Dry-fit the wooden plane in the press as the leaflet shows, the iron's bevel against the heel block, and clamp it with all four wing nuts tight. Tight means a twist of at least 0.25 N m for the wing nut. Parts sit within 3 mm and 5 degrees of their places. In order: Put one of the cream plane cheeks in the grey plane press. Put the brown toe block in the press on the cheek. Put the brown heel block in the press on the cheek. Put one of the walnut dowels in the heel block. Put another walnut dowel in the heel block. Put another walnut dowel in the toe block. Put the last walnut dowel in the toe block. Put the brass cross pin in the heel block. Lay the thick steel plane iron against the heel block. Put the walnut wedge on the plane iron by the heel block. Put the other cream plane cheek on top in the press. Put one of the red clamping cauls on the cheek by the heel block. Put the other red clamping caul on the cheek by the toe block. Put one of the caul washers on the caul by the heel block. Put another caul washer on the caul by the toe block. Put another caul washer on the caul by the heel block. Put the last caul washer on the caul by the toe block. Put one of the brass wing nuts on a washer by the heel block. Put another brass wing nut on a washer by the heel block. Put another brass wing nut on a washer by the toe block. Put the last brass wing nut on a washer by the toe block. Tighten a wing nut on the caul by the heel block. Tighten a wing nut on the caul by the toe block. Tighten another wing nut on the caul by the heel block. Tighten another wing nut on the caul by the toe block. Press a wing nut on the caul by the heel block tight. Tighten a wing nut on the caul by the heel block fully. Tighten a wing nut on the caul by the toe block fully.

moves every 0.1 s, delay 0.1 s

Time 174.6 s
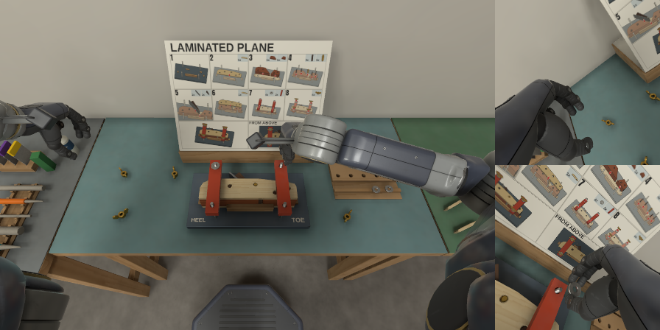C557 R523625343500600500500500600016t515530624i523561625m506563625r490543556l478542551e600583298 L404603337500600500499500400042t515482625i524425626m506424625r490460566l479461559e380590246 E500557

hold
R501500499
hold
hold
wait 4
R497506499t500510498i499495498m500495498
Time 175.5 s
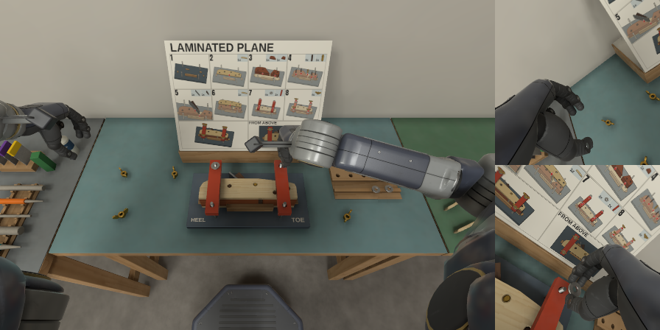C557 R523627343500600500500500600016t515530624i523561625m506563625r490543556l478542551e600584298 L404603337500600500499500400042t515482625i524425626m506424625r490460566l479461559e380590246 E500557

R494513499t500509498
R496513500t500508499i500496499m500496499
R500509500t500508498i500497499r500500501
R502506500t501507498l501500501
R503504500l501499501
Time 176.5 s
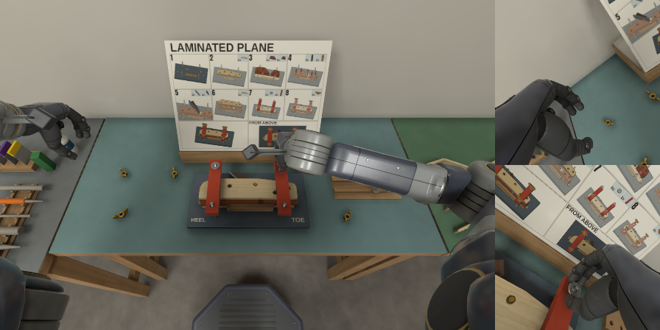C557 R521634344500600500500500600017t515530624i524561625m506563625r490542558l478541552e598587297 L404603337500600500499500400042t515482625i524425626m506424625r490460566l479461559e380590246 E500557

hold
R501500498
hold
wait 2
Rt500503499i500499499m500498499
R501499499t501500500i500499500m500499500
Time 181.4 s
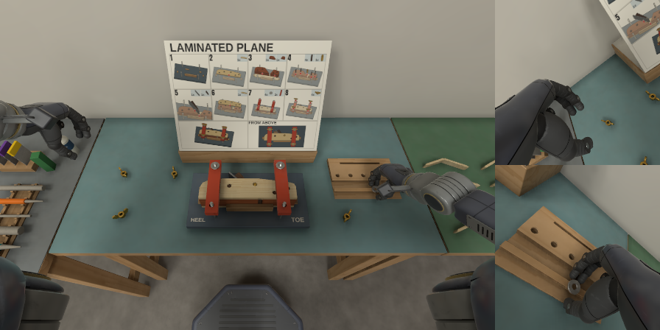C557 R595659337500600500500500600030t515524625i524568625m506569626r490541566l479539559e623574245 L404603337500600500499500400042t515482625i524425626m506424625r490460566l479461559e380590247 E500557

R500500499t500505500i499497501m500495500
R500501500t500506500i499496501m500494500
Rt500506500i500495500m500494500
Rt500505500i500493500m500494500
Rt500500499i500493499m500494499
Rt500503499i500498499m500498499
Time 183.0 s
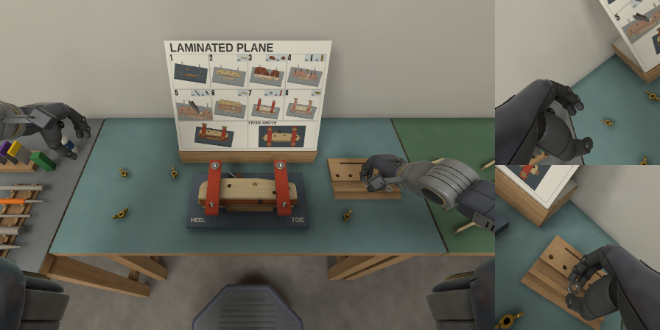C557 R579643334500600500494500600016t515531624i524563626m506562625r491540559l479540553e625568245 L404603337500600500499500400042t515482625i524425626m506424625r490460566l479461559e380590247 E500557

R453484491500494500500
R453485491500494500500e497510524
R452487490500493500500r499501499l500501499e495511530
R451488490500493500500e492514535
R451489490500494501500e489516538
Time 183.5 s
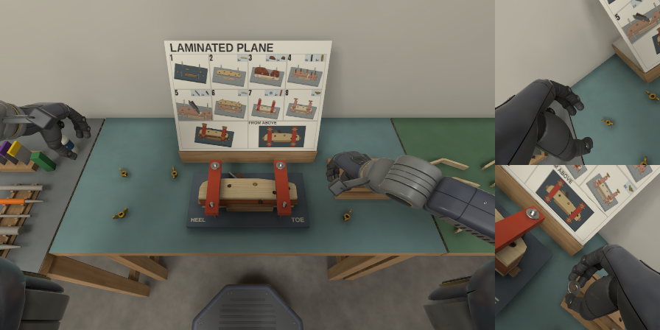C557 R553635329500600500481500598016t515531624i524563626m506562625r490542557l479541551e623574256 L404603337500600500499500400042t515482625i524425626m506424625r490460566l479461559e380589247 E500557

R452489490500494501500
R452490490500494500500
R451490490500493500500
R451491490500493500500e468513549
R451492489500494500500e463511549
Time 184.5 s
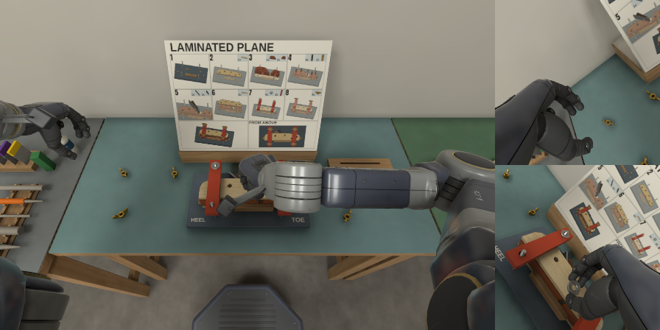C557 R499625319500600500458500591016t515531624i524563626m506562625r490542556l478541551e590589304 L404603337500600500499500400042t515482625i524425626m506424625r490460566l479461559e380590246 E500557

R456495491500494501500e454500520
R464497492501495500500e462499514
R472500493501496500500e472499509
R484505496
R495510498500499501500
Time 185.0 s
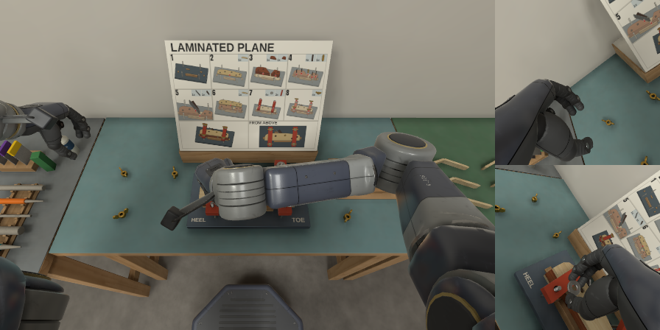C557 R479624315501600500450500587016t515531624i524563626m506562625r490542556l478541551e567589314 L405603337500600500499500400042t515482625i524425626m506424625r490460566l479461559e380590246 E500557

R500508498
hold
R501500499i498493497m501495498r500501499
hold
hold
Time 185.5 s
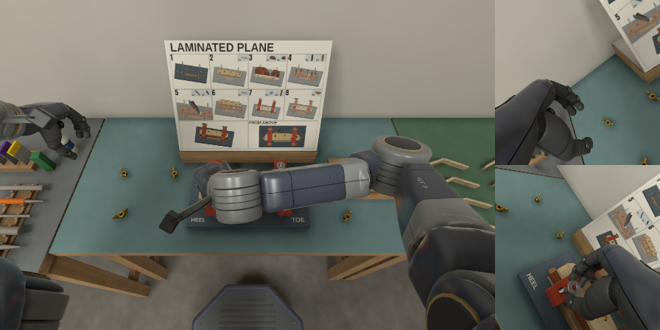C557 R478627315500600500450500587017t515531624i524563625m506562625r490542556l478541551e566590313 L405603337500600500499500400042t515482625i524425626m506424625r490460566l479461559e380590246 E500557

hold
R502500499
R503500498
hold
R501499499
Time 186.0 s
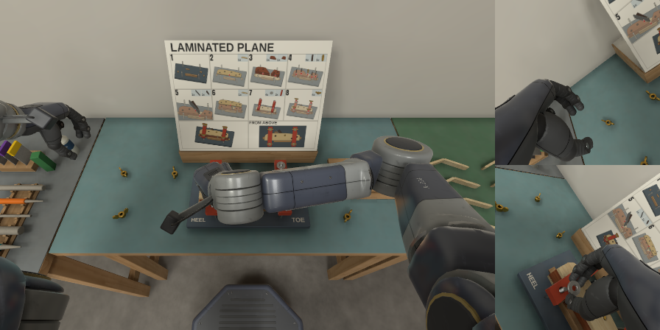C557 R478627315500600500450500587017t515530624i523563625m507562625r490543556l478541551e566590313 L405603337500600500499500400042t515482625i524425626m506424625r490460566l479461559e380590246 E500557

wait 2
R499506498t501509498i499495499m499496499
R497512497t501508498m499497499
R498511498t501507498
R500508500i500495499
R501506501t500506499i500496499m500498499r500500501
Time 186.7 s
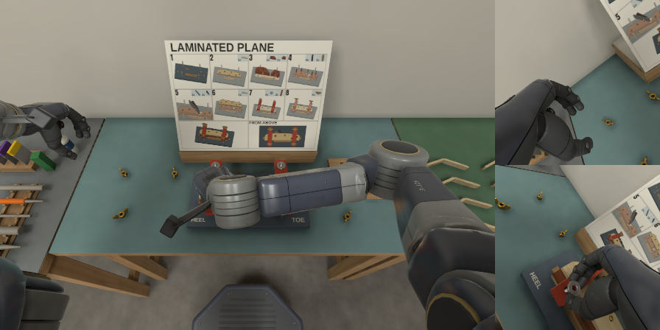C557 R477631314500600500450500587017t515530624i523563625m506562625r490543556l478541551e566592312 L405603337500600500499500400042t515482625i524425626m506424625r490460566l479461559e380590246 E500557

R501505501l500500501
R501503500
R501502499r500500501
R501502499l501500501
R501502499
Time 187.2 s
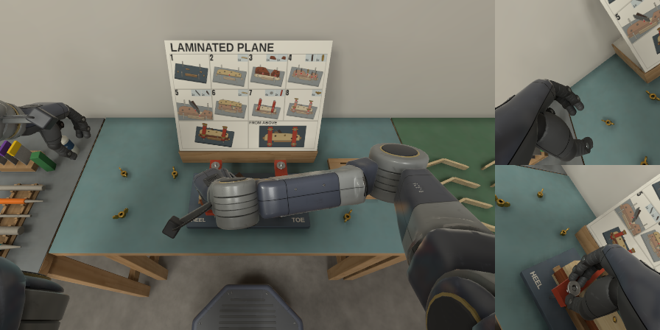C557 R477634315500600500450500587017t515530625i524563625m506562625r490543557l478541552e566593312 L405603337500600500499500400042t515482625i524425626m506424625r490460566l479461559e380590246 E500557

R501501499r500500501
Rl500499501
hold
R501500499
Rt501504499i499497499m500499499
R501499499t500501500i500499500m500499500
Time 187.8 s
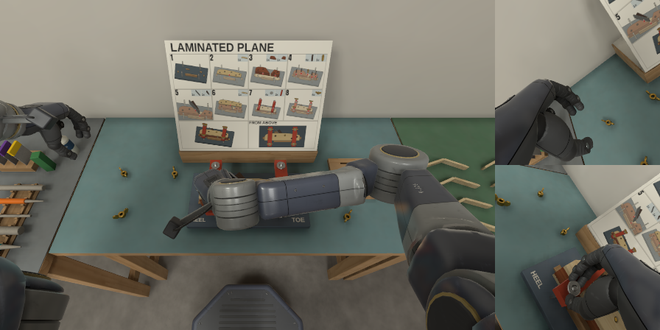C557 R477634315500600500450500587017t515530625i524563625m506562625r490542558l478540553e566593311 L405603337500600500499500400042t515482625i524425626m506424625r490460566l479461559e380590246 E500557

Rt500499500i500501500m500501500
R501498499t500498500i500502500m500502500
R502496499t500497500i500504500m500504500e500496502
R503489499t500496500i500505500m500505500e500493504
R507482499500501500500m500505500r500500502l500500502e502492504
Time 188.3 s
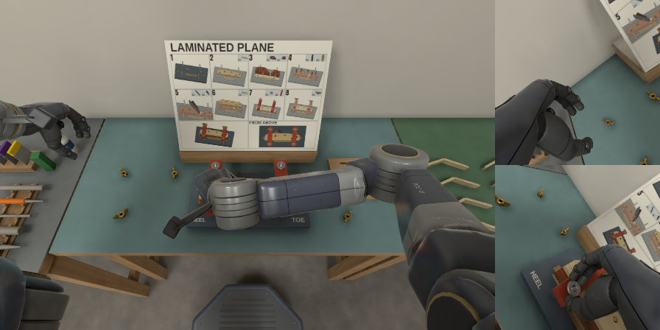C557 R477634315500600500450500587022t515528625i524565625m506564625r490542558l478540553e566593312 L405603337500600500499500400042t515482625i524425626m506424625r490460566l479461559e380590246 E500557

R517481501500502500500l500500503e512493501
R529485504500503500500r500497504l500500503e525494496
R541490506500505500500r500498504l500500503e539496489
R550495507500506500500r500499504e548497480
R553500508500506500500r500500502e553497472
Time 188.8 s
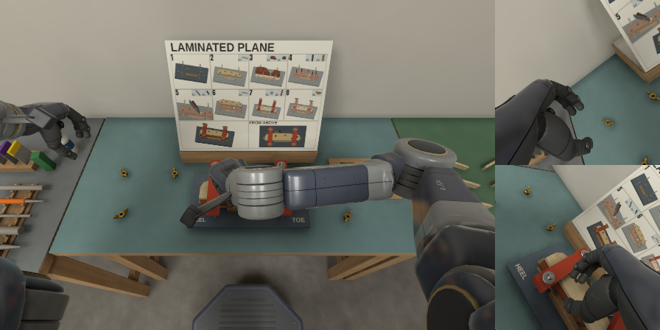C557 R489626317500600500455500589030t515525625i524569625m506569625r490540562l478540557e577589310 L405603337500600500499500400042t515482625i524425626m506424625r490460566l479461559e380590246 E500557

R553503508500506500500r500500502l501500501e553495466
R552505508500506500500e550492461
R552506508500506499500e547490457
R552507508500506499500r500500501l500499501e543489452
R553508508500506500500e538485448
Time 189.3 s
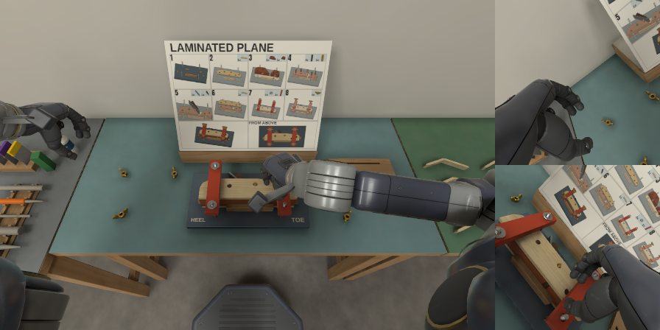C557 R517628322500600501465499594030t515524625i524569625m506569625r490540565l479540558e605586290 L404603337500600500499500400042t515482625i524425626m506424625r490460566l479461559e380590246 E500557

R552509508500506500500e533483448
R552510508500506500500e524482451
R552510508500506500500e518481454
R552510508500506500500
R551511508500506500500
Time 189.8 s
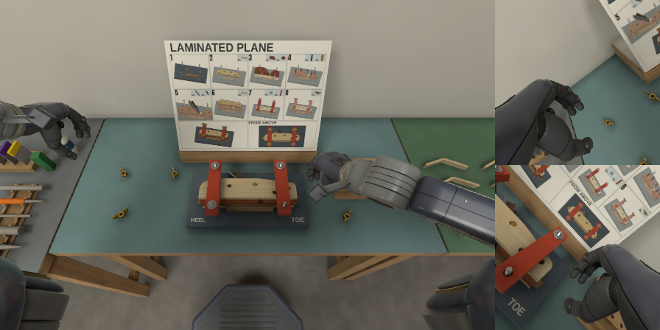C557 R546633327500600500476500597030t515524625i524569625m506569625r490540566l478539559e621577262 L404603337500600500499500400042t515482625i524425626m506424625r490460566l479461559e380590247 E500557

R551512508500506500500
R551512508500506500500e505482475
R551512508500506500500e503483482
R551513507500506500500e502484487
R550514507500506500500e502485492
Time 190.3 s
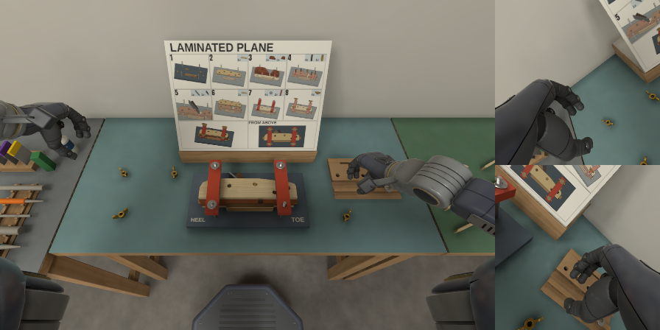C557 R574640332500600500487500599030t515524625i524569625m506569625r490540566l478539559e625567246 L404603337500600500499500400042t515482625i524425626m506424625r490460566l479461559e380590247 E500557

R549514508500506500500e501489498
R547514508500506499500e501491502
R541512506501505499500e501491504
R532511504501504500500
R518513502
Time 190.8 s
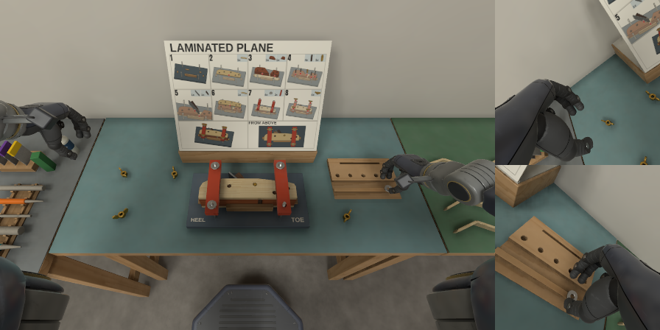C557 R600648336500600500498500600030t515524625i524569625m506569625r490540566l478539559e626560245 L404603337500600500499500400042t515482625i524425626m506424625r490460566l479461559e380590247 E500557

R507513500
R501508499
R500503499
hold
hold
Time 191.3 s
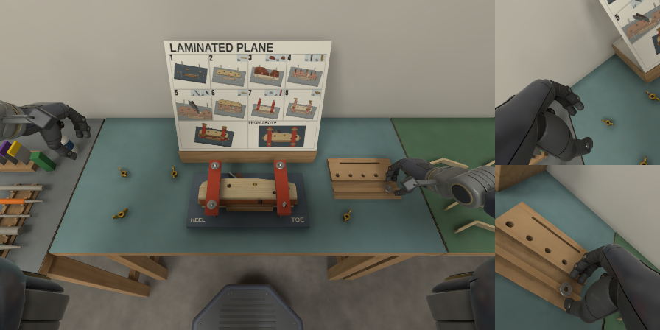C557 R605653337500600500500500600030t515524625i524569625m506569625r490540566l478539559e625562246 L404603337500600500499500400042t515482625i524425626m506424625r490460566l479461559e380590247 E500557

hold
hold
R499499499
R498499499
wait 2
R500499499
hold
R500502500
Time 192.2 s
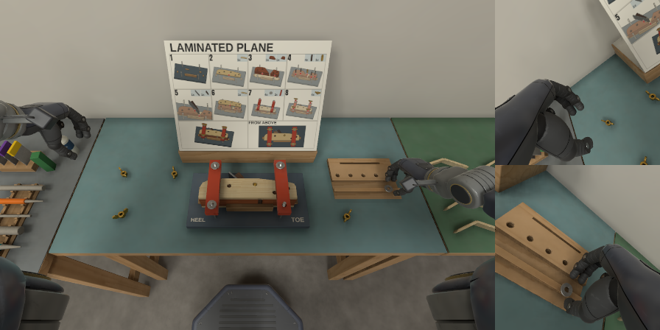C557 R605653337500600500500500600030t515524625i524569625m506569625r490540566l478539559e625563246 L404603337500600500499500400042t515482625i524425626m506424625r490460566l479461559e380590247 E500557

R500508500500501500500
R499513499
R500514499
R500510499
hold
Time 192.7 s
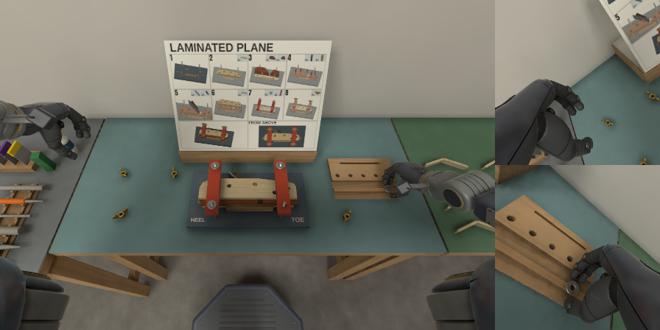C557 R605658337500600500501500600030t515524625i524569625m506569625r490540566l478539559e625567246 L404603337500600500499500400042t515482625i524425626m506424625r490460566l479461559e380590247 E500557

R500500500
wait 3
R500500499t500505500i500496500m501497501 L500497500500501500500t500495500i500505500m500504500
R500501499t500506500i500495500m500496500 L500497501500503500500t500494500m500505500
Rt500506500i500495500m500495500 L499507504500508500500i500505500m500505500
Rt500505500i500495500m500494500 L497520507500512500500t500496499m500502499
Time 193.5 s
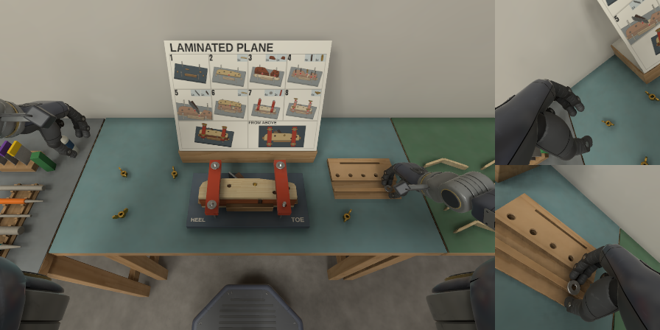C557 R605659337500600500501500600023t515528625i524566625m506566626r490540566l478539559e625568246 L404603337500600500497500400036t515479625i524428626m506427625r490460566l479461559e379589247 E500557

Rt500501500i500494500 L497530509500515500500t501492498i500504499m500503499r500500498l500499499
Rt500503499i500499499m500500499 L497534510501517500500t500499500i500501500m500501500r500500501l500500501
Rt501508498i499498499m500499499r500500499 L497535510501518500500r500500501e506510502
R500498499t502513496i499497498m500498498r500500497l501500497 L497536510500518500500r500500501
R499492499t502513496i499494498m500495498 L497537510500518500500t500502500
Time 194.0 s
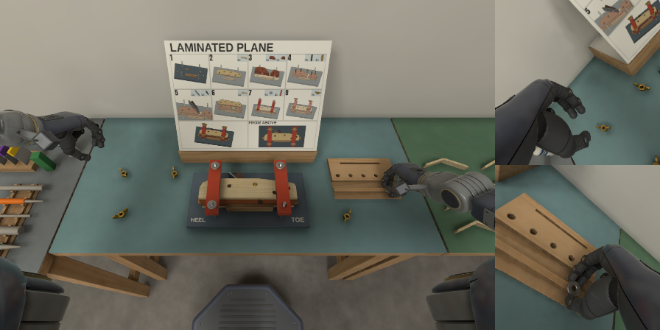C557 R605659337500600500501500600019t515530625i524564625m506564625r490540566l478539559e625568246 L403618343500600500468500405028t515474624i524431625m506431625r490460566l478461560e383595248 E500557

R496486498t501511497r500500497 L498537511501518500500
R488485496500499500500i499493498m500494498r500500497l501500498 L497538510501517501500
R479485493500498500500r500500497l501500498 L497538510501517501500e504504516
R468484490500497500500r500500497l500500498 L498536509500516500500e503502518
R461482488500496500500t501511497r500500497l500500498 L498533508500514500500e504502518
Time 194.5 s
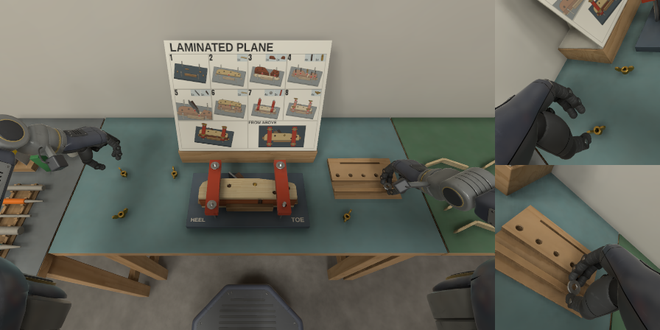C557 R599653336500600500499500600017t515532624i524564625m507563625r490540561l479539555e625567243 L402640349500600500439500421030t515476624i524431625m506431625r490460566l478461560e386599254 E500557

R457481487500496500500 L498528505501509500500
R454481487500496500500r500501497l500501498e498509500 L499520502501504500500
R454481486500496500500e499508504 L500510499
R454481486500495500500
R454482486499495500500r499501499l500501499
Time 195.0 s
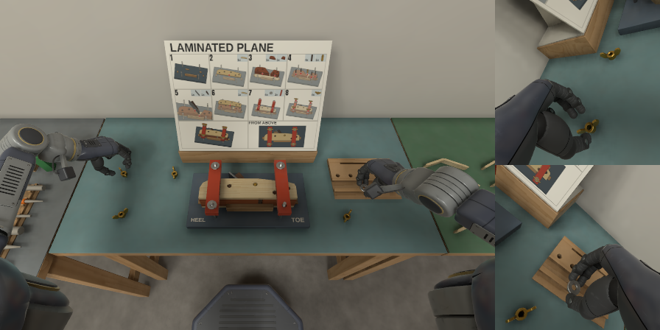C557 R576643329500600501492499600017t515532624i524564625m507563625r491540557l479540552e624572241 L401653352501600500428501431030t515476624i524431625m506431625r490460566l478461560e388601260 E500557

R453482487499496500500
R454482487500496500500
R454483486500495500500r500502499l500501499e494515532
R454483486500495500500e491516540
R454483486500496501500e486519545 L500500499
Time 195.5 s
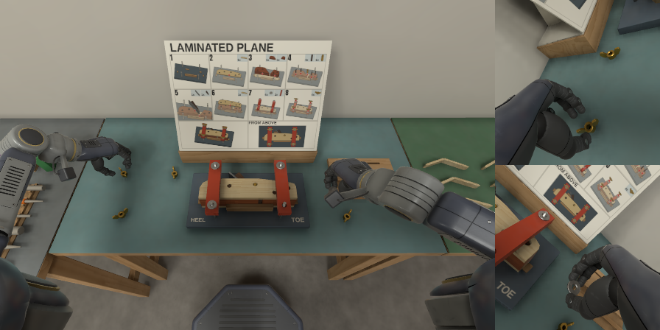C557 R550633322500600500483500599017t515532624i524564625m507563625r490542556l478541551e621580253 L401653352500600500428500431030t515476624i524431625m506431625r490460566l478461560e388601260 E500557

R455485487500496501500e480520549
R458487488500496500500e475518551
R465489489500496500500
R473493491
R484502494500499500500
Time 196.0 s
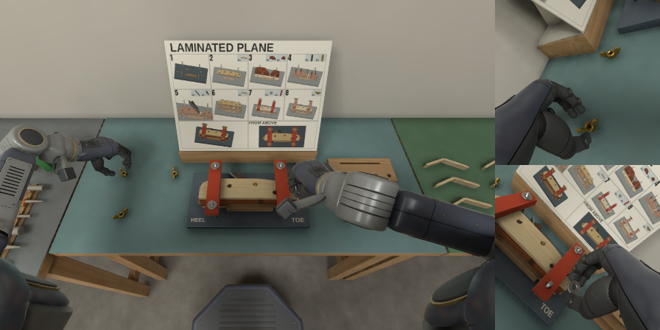C557 R526625315500600501475499597016t515532624i524564625m507563625r490543556l478542551e608592281 L401653352500600500428500431030t515476624i524431625m506431625r490460566l478461560e389601260 E500557

R494510497
R499508498500499500500
hold
R501500499
hold
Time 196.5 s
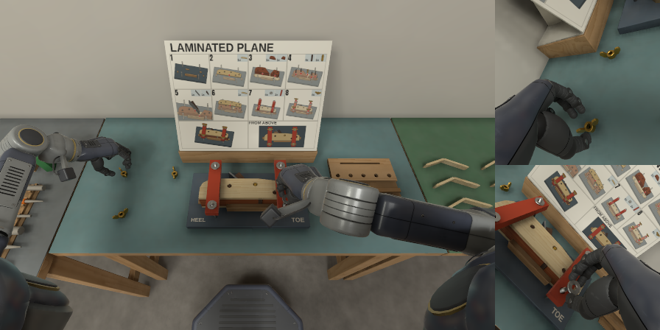C557 R522627314500600500474500597016t515532624i524564625m507563625r490543556l478542551e606593282 L401653352500600500428500431030t515476624i524431625m506431625r490460566l478461560e388601260 E500557

hold
hold
R502500499
hold
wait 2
R498506498t501509498i499495499m499496499 L501506500
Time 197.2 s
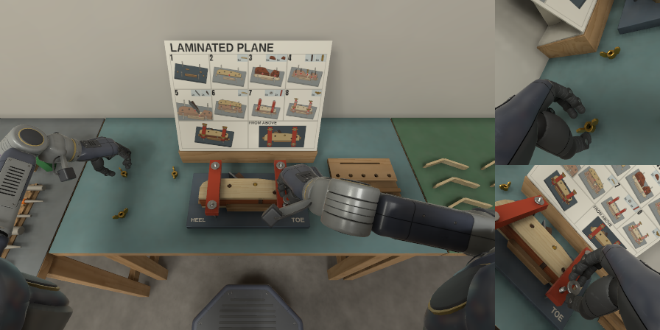C557 R523627314500600500474500597016t515532624i524564625m507563625r490543556l478542551e607593281 L401653352500600500428500431030t515476624i524431625m506431625r490460566l478461560e388601260 E500557

R496512498t501508498 L501512500
R497512498m500497499 L501514499
R500509499t500507498 L500513499
R502506500i499496499r500500501l501499501 L501508499
R502504501t500506499
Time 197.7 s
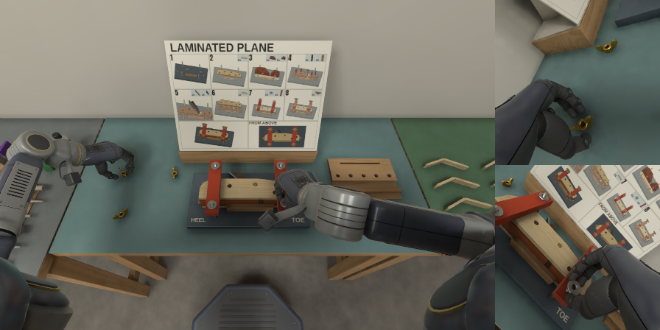C557 R522632314500600500474500597017t515531624i524564625m506563625r490543556l478542551e606594280 L401659352500600500428500431030t515476624i524431625m506431625r490460566l478461560e390603260 E500557

R501503501
R501503499r500499501l500500501
R500503498m500498499
R500502499i499497499l500500501
Rr500500501
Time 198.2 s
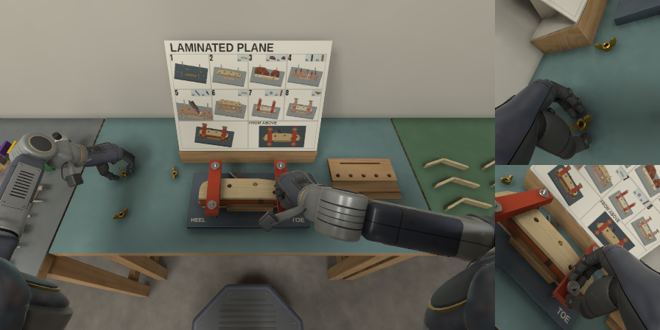C557 R522634315500600500474500597017t515531625i524563625m506563625r490542557l478541552e607595279 L401660352500600500428501431030t515476624i524431625m506431625r490460566l478461560e391604260 E500557

hold
R501500499
hold
Rt501505498i500497499 Lt500496500i500505500m500504500
Rt500502500i500499500m500499500 Lt500495500m500505500
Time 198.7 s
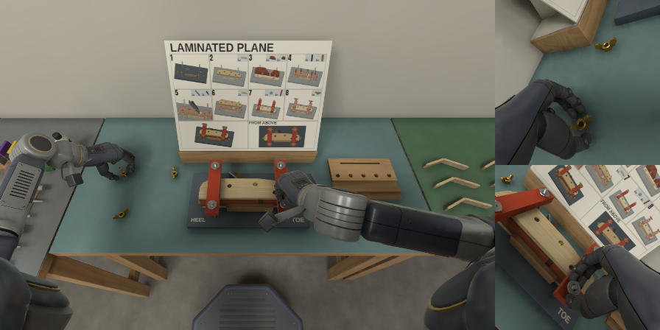C557 R522635315500600500474500597018t515531625i524564625m506563625r490542558l478541553e607595279 L401660352500600500428501431030t515476624i524431625m506431625r490460566l478461560e391604260 E500557

R501499499t500499500i500501500m500501500 L500500500i500506500
R501498499t500498500i500502500m500502500 Lt500496500i500506500m500505500
R500496499t500497500i500504500m500504500 Lt500496500i500506500m500505500
R500488498t500496500i500505500m500505500e497497507 Li500506500m500505500
R501481498t500495500r500500502l500498502e499495509 Lt500496500i500506500m500505500
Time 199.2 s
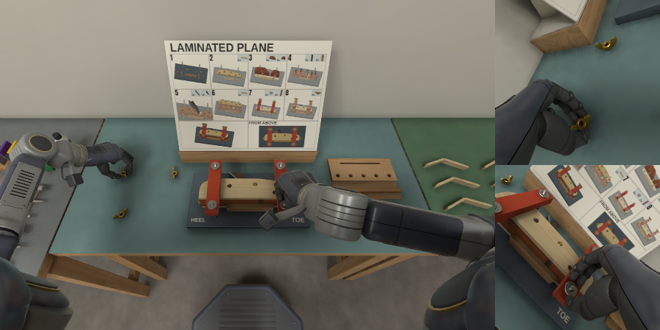C557 R522633315500600500474500597023t515528625i524567625m506566625r490542558l478541553e607595279 L401660352500600500428500431015t515469624i524440626m506439625r490460566l478461560e391603261 E500557

R507486499i500502500l501498503 Lt500501500i500501499m500505500
R516496500500499500500r500497504l500499502 Lm500505500
R527506500500497500500r500498504l500500502 Lt500496499i499504499m500501499
R537512500500495500500l500500502 Lt501488497i499507499m500502498r500500498l501499498
R544517499500495500500r500500502 Lt501487497i499507499r500500497
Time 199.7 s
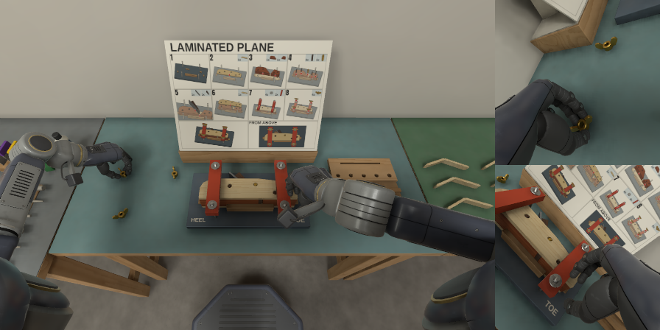C557 R530630315500600500471500596030t514524625i524570625m506569625r490540563l478539556e613589274 L401660352500600500428501431012t515470625i524443626m506443625r490460566l478461560e391603261 E500557

R546519500500495500500r500500502l501500502e525460446 L501498498t501487496i498507497m499504498l501499497
R546520500500495500500t501500500e517457456 L502493499t502487496i498508497r500500497l501500497
R545521501500495500500r500500502l500500502e511458468 L504487499500499500500r500500497
R544522501500495501500e506462478 L512484498500496500500t502488497m500505498l500500498
R541521500500496501500e504465489 L523483497500493500500i498509497r500500497l500500498
